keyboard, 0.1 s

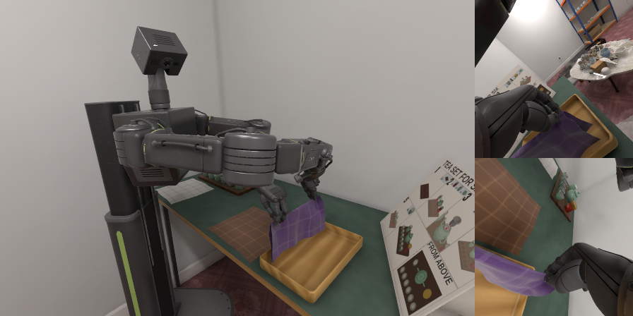R 240 340 677, 37 93 -3, -25 13 96, 0, tips 16 36 103, 21 43 106, 5 37 104, -9 36 47, -18 35 42. L 87 340 545, 14 98 -16, -64 21 74, 0, tips 12 -44 100, 20 -48 105, 2 -46 105, -9 -36 47, -18 -35 43. Base. Camera 483, -2 27 96, 100 6 0

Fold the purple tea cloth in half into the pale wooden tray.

R> a3 f4 w3 L> a2 f3 w2
